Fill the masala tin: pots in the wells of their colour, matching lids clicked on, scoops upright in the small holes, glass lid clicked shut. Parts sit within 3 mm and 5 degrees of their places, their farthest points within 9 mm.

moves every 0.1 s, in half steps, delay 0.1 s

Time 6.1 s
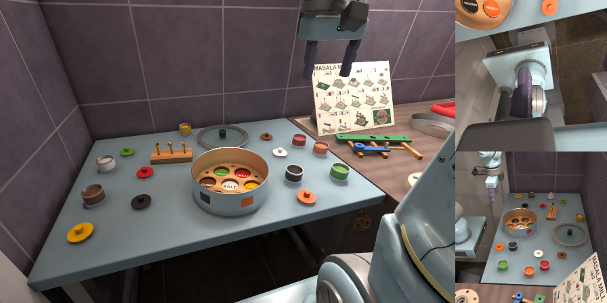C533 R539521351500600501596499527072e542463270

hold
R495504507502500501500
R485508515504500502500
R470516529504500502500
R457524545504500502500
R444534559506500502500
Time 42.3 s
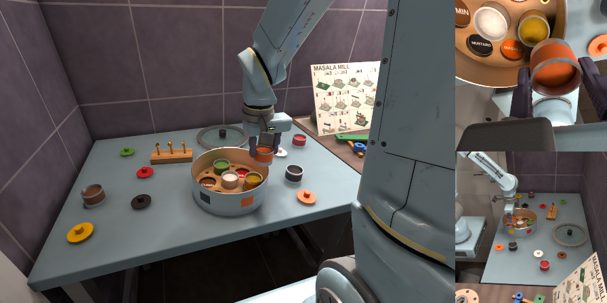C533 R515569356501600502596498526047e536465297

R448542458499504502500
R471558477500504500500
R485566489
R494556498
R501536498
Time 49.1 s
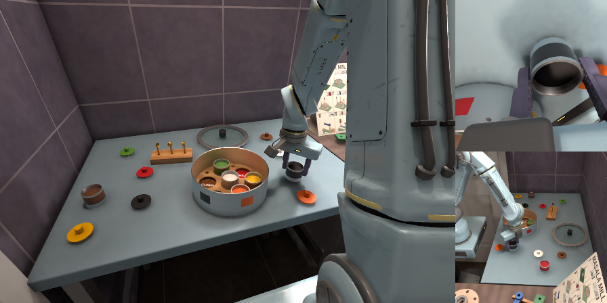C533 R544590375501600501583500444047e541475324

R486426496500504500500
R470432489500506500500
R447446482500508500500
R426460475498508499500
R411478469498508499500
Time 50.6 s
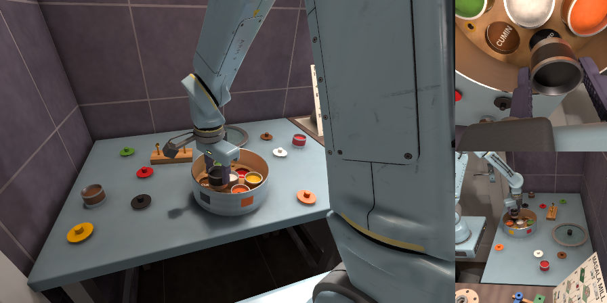C533 R489581355501600501569500428047e521470307

R496532498
R500518500
hold
hold
hold
R500504500
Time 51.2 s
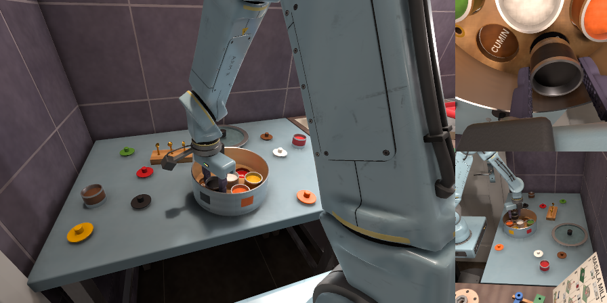C533 R488587354501600501568500427047e516473312

R503508499
R503512499
R500512500
R500514500
R500514500
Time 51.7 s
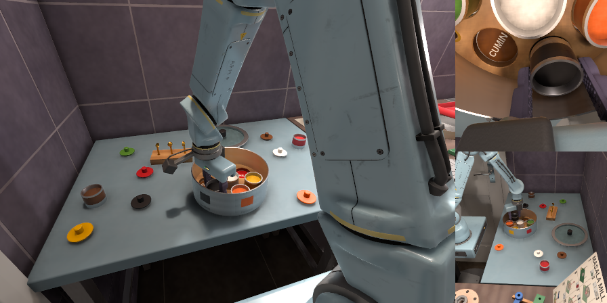C533 R488590354501600501568500427047e516474313

R500514500
R500512500
hold
hold
R500502500500500500510
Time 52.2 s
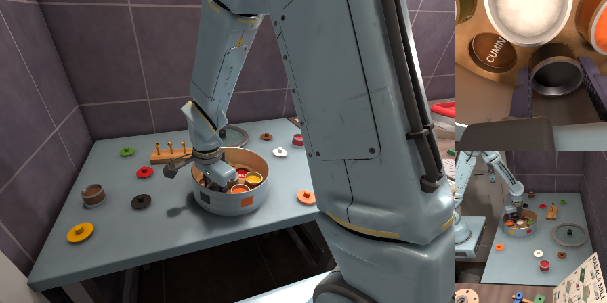C533 R488592354501600501568500427047e514475315

R500502500500500500507
hold
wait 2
R497498501
R497494503
R497484503
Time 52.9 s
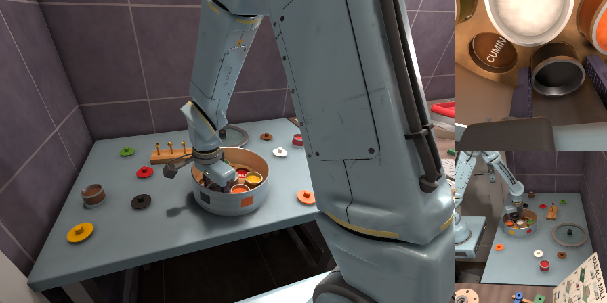C533 R488592355501600501568500427055e514475315

R501470503
R508454508
R516444518500498500500
R534448536
R555462554499496502500
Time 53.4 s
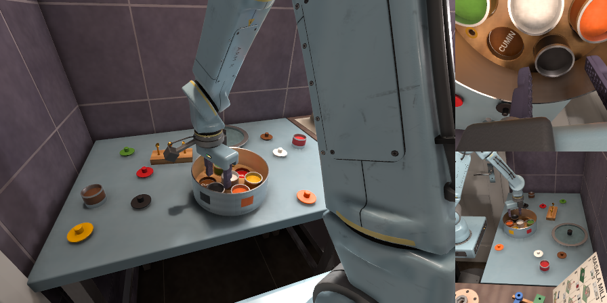C533 R491581358501600501569500428055e519472310

R571476567
R575484573500498500506
R575494573500498500500e532512538
R577498574500496500500e534514543
R579498575
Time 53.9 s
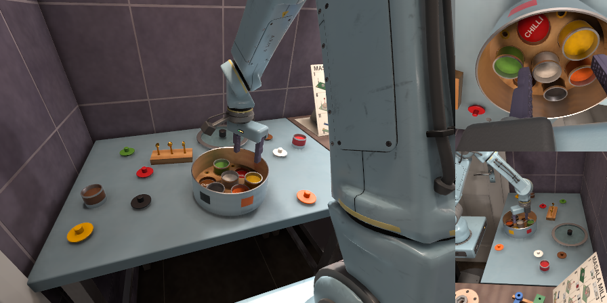C533 R508576374501600500571500429061e528472316

R576498576502498501500
R577498574502498501500
R575498573500496500500
R575498573500496500500
R579498575
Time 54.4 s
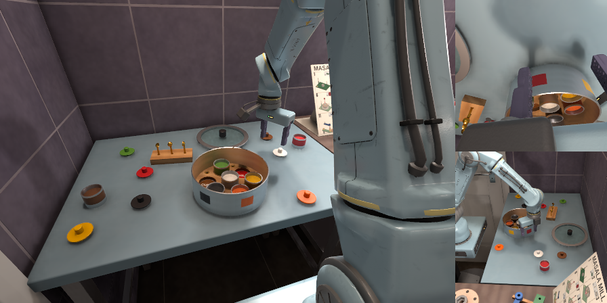C533 R532575397500600500574500432061e536478328

R577498574502498501500
R577500574502496501500
R577508574
R575516573500498500500
R561528561500496500500
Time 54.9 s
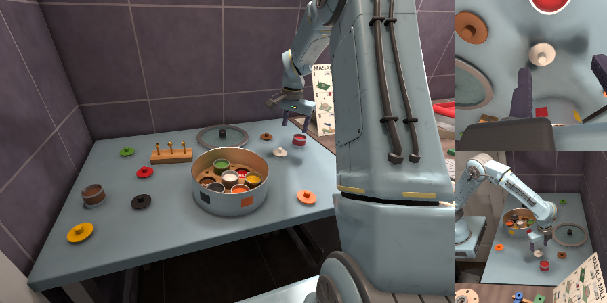C533 R553576417500600500575500434061e546489342

R548538545
R528540525
R509532510502498501500
R501518503
hold
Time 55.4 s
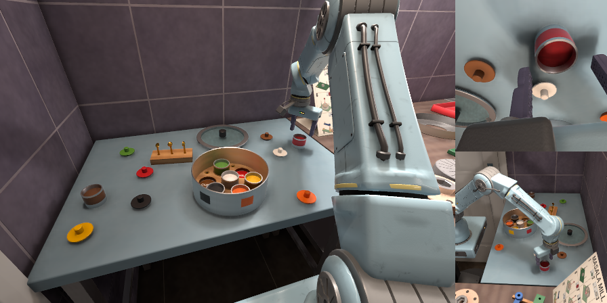C533 R562585425499600501577501436061e552499352

hold
hold
R499506497
R499514497
R499522497
R499528497
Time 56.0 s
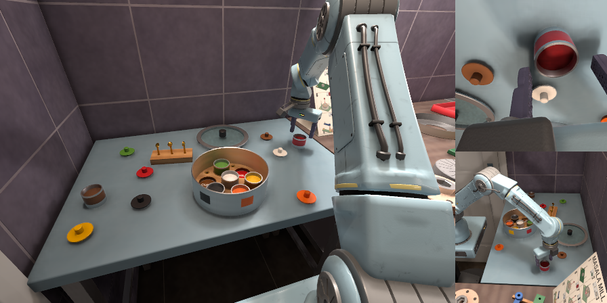C533 R562586425500600501577501436061e552500353

R501528498
R503522499
R503514497
R503506497
hold
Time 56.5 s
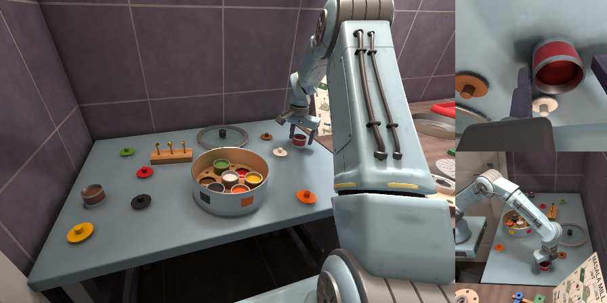C533 R562592425500600501577501436061e552502354

R501500498
R501500498500500500460
R500500500500500500460
R499500502500500500460
R500500500500500500460
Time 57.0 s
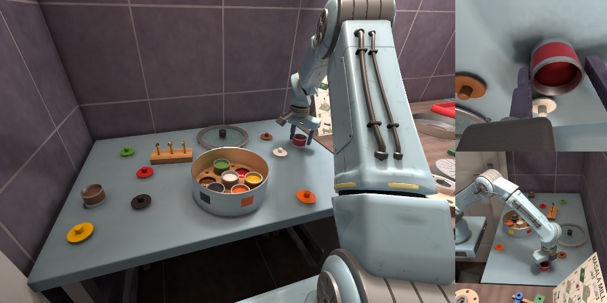C533 R563593424500600501577501436048e552502354

R500500500500500500490
R500500500500500500490
R498494499500500500490
R496480498
R487468490
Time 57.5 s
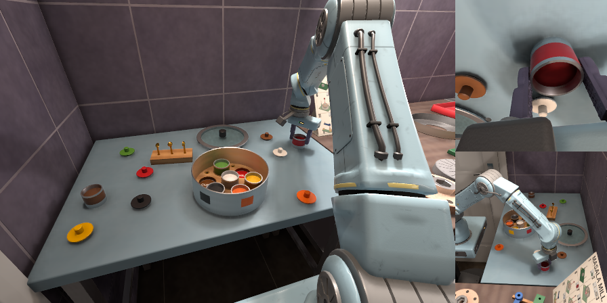C533 R563592424499600501577501436047e552502354

R470460474
R450458459498498499500
R436460446
R427464441500498500500
R423466437500498500500
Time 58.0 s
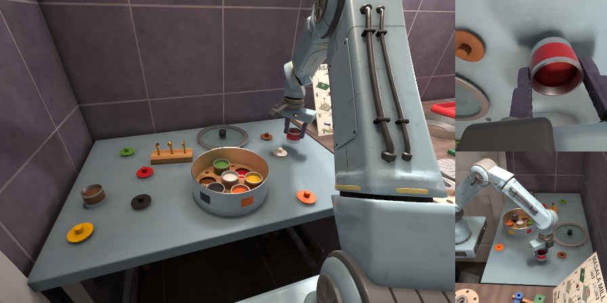C533 R553582416500600500577501437047e546492345

R423466437
R424468439498498499500
R424468439e475464446
R424468439500498500500
R423468437500496500500
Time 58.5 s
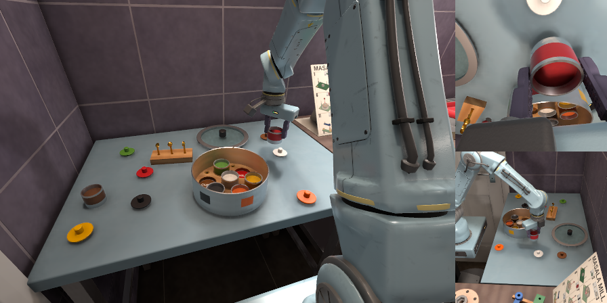C533 R531573399500600501578500438047e537479330

R423474437
R426484440
R434498446
R448518458498498499500
R470540474
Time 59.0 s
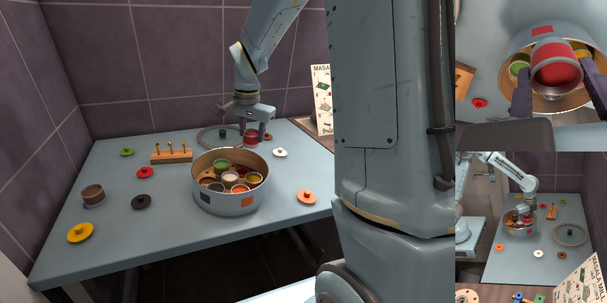C533 R511568382500600501579501439047e530473317

R485558489
R495566496
R501560498
R502546501
R500526500
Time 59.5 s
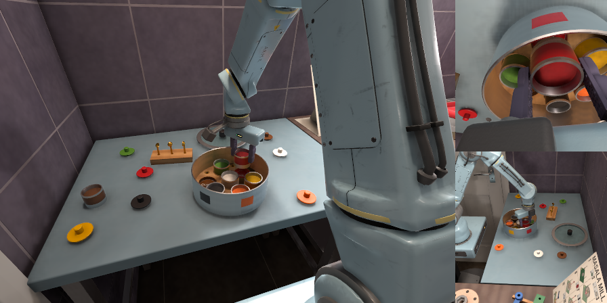C533 R506583379500600500580500440047e526476323

R500510500
hold
hold
hold
R500504500
R503510499
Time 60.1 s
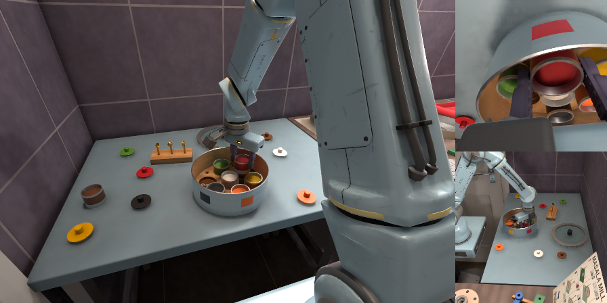C533 R506587379500600500580500440047e526478325

R503514499
R503514499
R500514500
R500512500
R500512500
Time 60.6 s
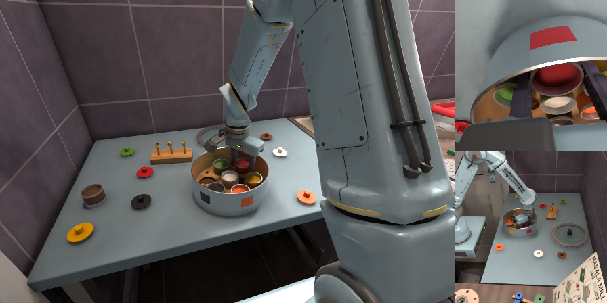C533 R507590379500600500580500440047e525479327

R500512500
hold
hold
R500502500502500501510
R500502500502500501507
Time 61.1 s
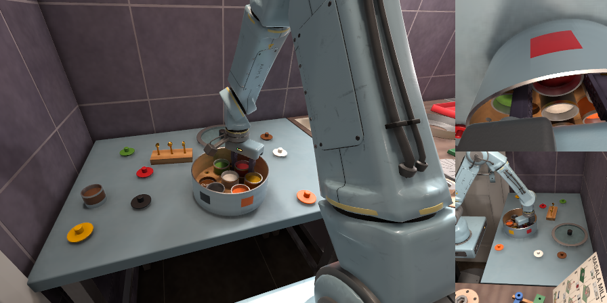C533 R507592379500600500580500440047e524480328

hold
hold
hold
R497498501
R497494503
R497482503
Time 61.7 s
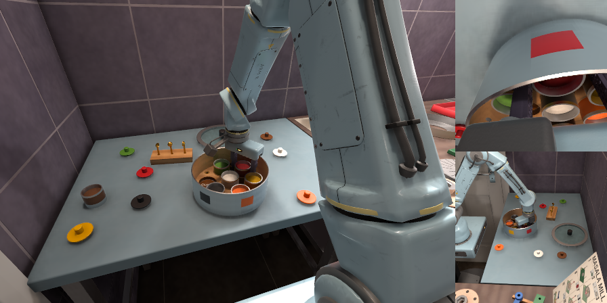C533 R507592379500600501580501440055e524480328

R497468501
R497450501498506499500
R491438501498516499500
R469442496500526500500
R444454489500534500500
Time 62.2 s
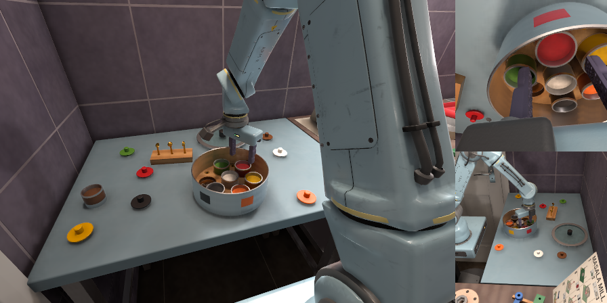C533 R505580379500600501575500433055e525476322

R422468484500538500500
R411482479500538500506
R406494475500538500500
R406498475500538500500
R406500475500538500500e454512496
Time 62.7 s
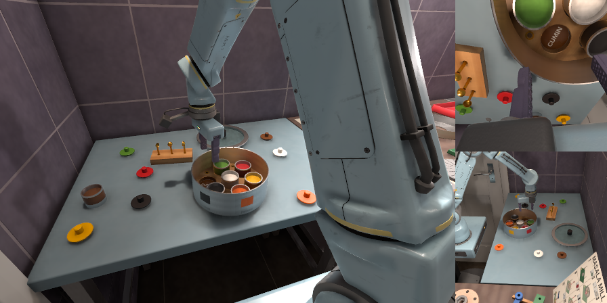C533 R482574374500600501546501411061e516475316

R406502475501538498500e452514495
R406502475501538498500
R405500473500536500500
R405500473500536500500
R408502471500538500500
